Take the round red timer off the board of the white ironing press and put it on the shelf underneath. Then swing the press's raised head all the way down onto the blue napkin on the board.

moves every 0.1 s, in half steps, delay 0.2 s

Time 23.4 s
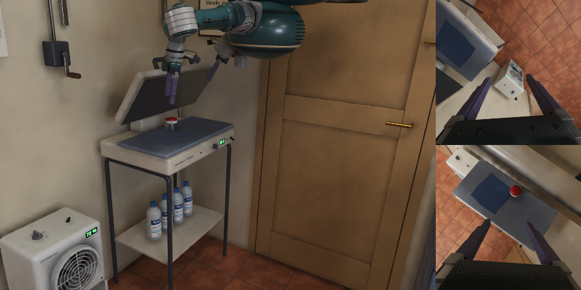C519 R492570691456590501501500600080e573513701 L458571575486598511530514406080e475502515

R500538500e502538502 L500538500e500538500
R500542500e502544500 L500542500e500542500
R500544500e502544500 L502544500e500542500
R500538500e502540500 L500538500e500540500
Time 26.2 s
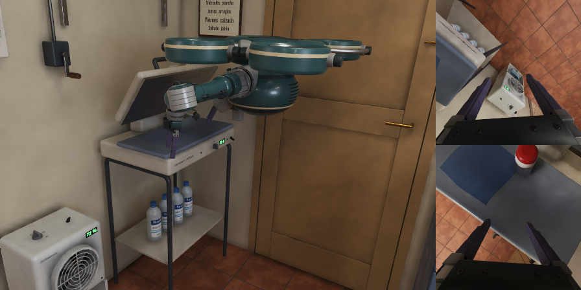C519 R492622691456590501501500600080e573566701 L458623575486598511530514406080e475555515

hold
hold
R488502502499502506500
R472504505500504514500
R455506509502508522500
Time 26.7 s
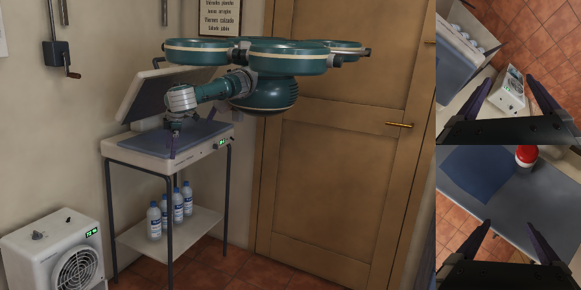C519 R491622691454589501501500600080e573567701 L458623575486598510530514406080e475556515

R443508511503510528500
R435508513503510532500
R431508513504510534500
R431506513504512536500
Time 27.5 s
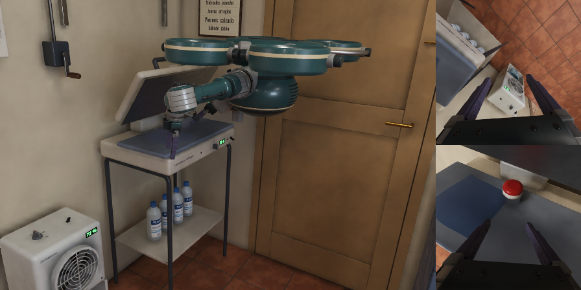C519 R468625696425565511515500599080e568578697 L458624575486598510530514406080e475556515

R469502507503506518500
hold
R494502501
hold
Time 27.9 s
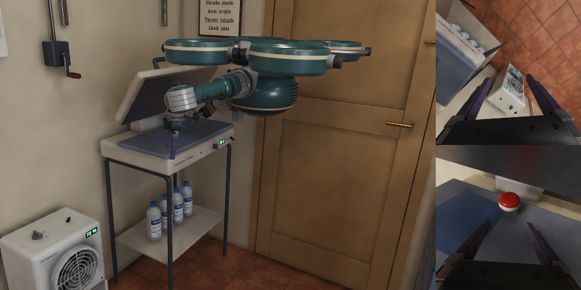C519 R461625697418555515518500598080e565584694 L458624575486598510530514406080e475556515

hold
R500500500
R492504501
R476510504500498502500
R459518507501496504500
R447524509501494506500
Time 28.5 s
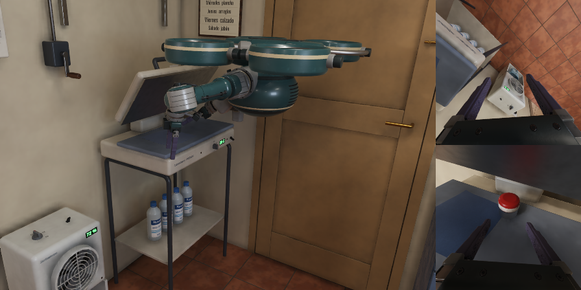C519 R460626697418555515519500598080e564585693 L458624575486598510530514406080e475556515

R445524509
R447520509501498504500
R453516508500498502500
R459514507
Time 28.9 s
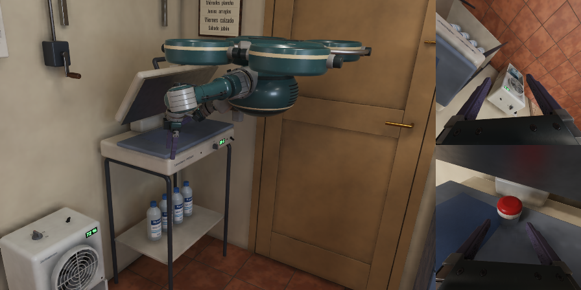C519 R450630699416552513516500599080e554586690 L458624575486598510530514406080e475556515

R463510506
R468508505
R476506504
hold
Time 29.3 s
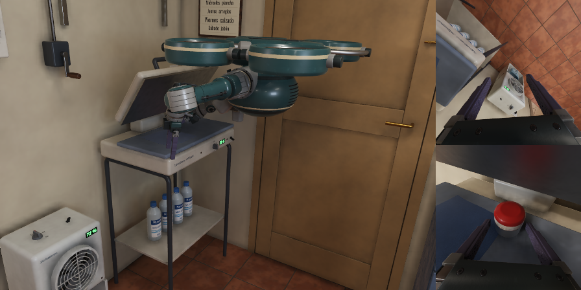C519 R442633700415551512515500599080e545585688 L458624575486598510530514406080e475556515

hold
hold
R500500500500500500492
hold
R500500500
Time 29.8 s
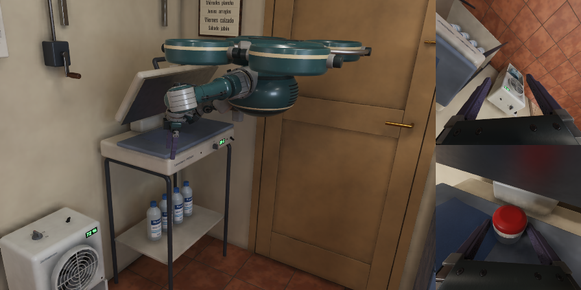C519 R440633700415551512515500599080e543585687 L458624575486598510530514406080e475556515

hold
hold
R500500500500500500492
hold
R500500500500500500492
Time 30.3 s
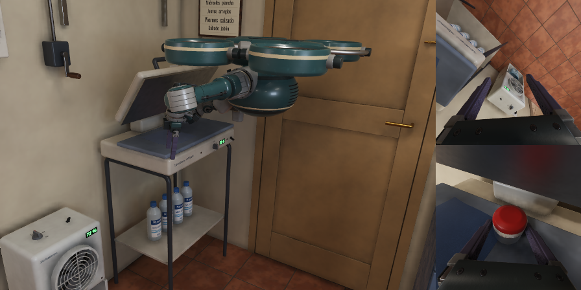C519 R440633700415551512515500599064e543585687 L458624575486598510530514406080e475556515

hold
hold
R502498500500500500492
R516490497e518498511
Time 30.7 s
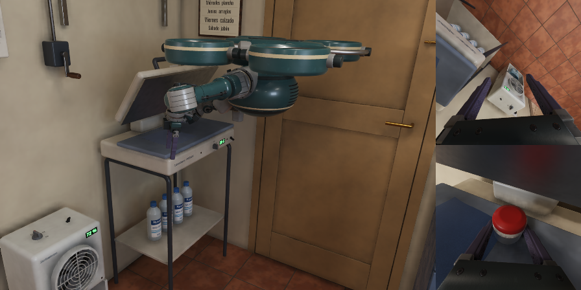C519 R440633700415551512515500599061e543585687 L458624575486598510530514406080e475556515

R532480495e540498520
R551470488500500498500e559500525
R565470477501498496500e569498527
R581474460501494492500e578492528
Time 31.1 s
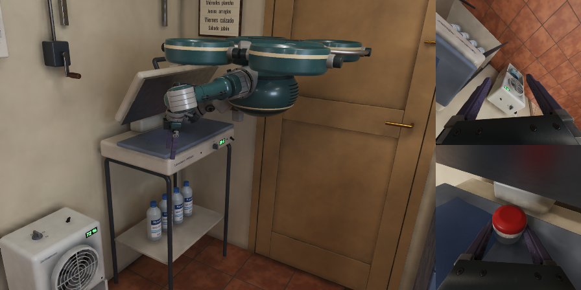C519 R445630699416552513515500599061e550585690 L458624575486598511530514406080e475556515

R593484446500492488500e579486526
R599490437500490486500e577480522
R603492436501488484500
R603492436501488484500
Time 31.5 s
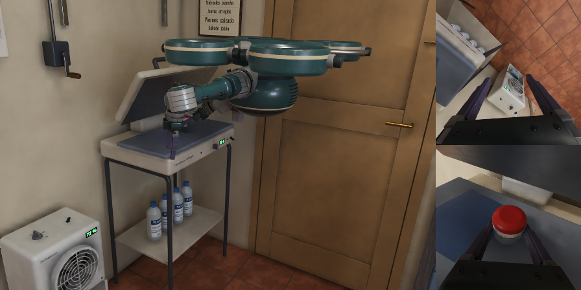C519 R462626690419558510511498599061e565583695 L458624575486598511530514406080e475556515

R601492437499488484500
R603498436499486480500
R601504439500482476500
R594516444501480471500 L500500500
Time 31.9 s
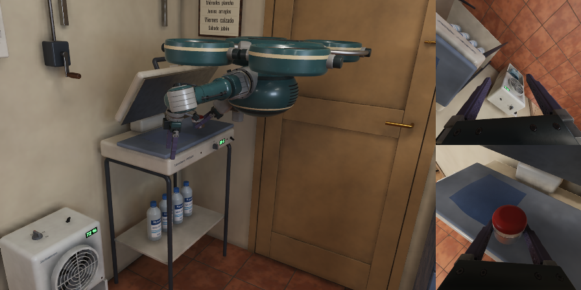C519 R482625678425566504503497600061e578576697 L458624575486598511530514406080e475556515

R585524448501478469500
R572538444501478467500
R558548436501476467500e479514497
R540558424501478469500
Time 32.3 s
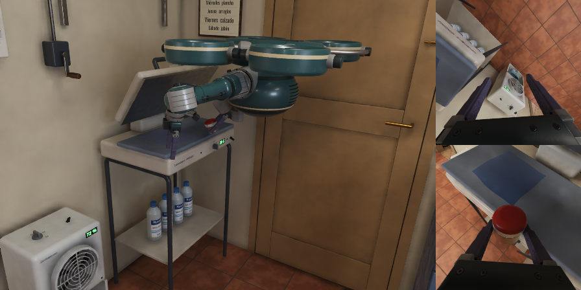C519 R499629668439579496489497599061e583572698 L458624575486598511530514406080e475556515

R526560423501480471500
R515552433500486478500
R509534454500490486500
R504516477
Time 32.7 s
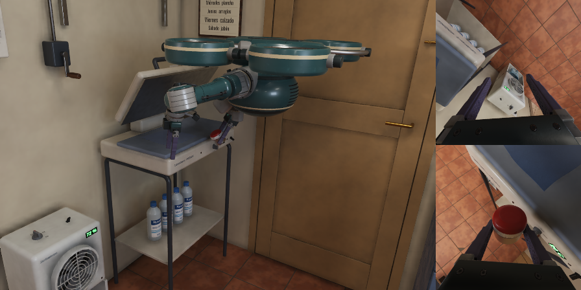C519 R505639655455589490476499597061e576578696 L458624575486598510530514406080e475556515

R503506491
hold
hold
hold
